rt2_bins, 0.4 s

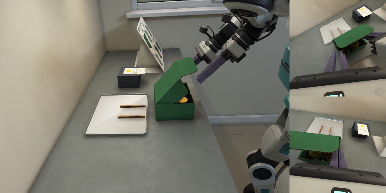R 503 -132 126, 70 17 -70, 22 -98 -2, 2. L 416 24 188, 64 5 -77, -8 -99 -14, 16. Base. Camera 433 732 523, 23 -83 -51, -97 -24 -5

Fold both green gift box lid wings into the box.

0 128 128 128 128 128 128 255 135 107 160 155 177 43 146 128 128 128
